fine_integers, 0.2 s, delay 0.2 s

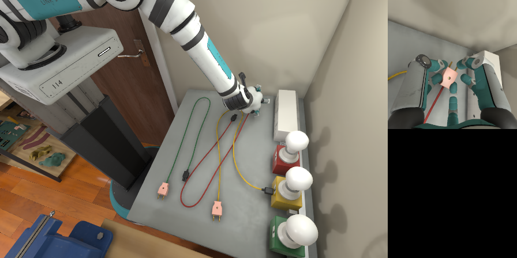R 630 404 69, 11 73 -67, 91 -35 -23, 42, tips 0 -29 145, 27 -9 145, 16 21 144, -16 27 145, -28 -12 145. Camera 743 -192 633, -40 48 -78, 86 48 -15
63048,40406,6894,-20568,-12663,-6865,4183,0,-2883,14463,2696,-884,14480,1600,2134,14405,-1629,2666,14530,-2822,-1177,14516

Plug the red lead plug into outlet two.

63442,39481,7483,-22587,-9742,-7962,3999,0,-2885,14458,2716,-926,14479,1615,2137,14401,-1656,2290,14436,-2589,-862,14438
